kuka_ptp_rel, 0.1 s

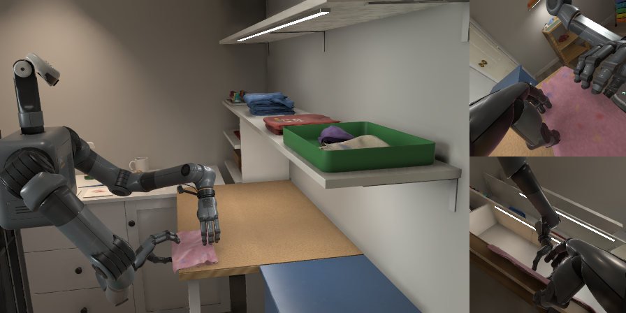R joints 42 20 -111 82 -69 -100 128, 421 73 836, 92 22 -32, 31 7 95, 60, tips 17 9 123, 27 85 125, 6 85 124, -16 85 121. L joints 33 34 -32 99 75 -79 -45, 543 73 864, 0 -1 -100, -2 100 -1, 45, tips 17 -16 124, 26 -78 125, 6 -78 124, -15 -78 121. Torso joints 658. Base. Camera 398 -1322 1463, 18 96 -22, 98 -19 -4

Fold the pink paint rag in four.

R: PTP_REL {A1 0.17, A2 0.15, A3 0.17, A4 0.05, A5 0.09, A6 0.24, A7 0.07}
L: GRIP(45.4)
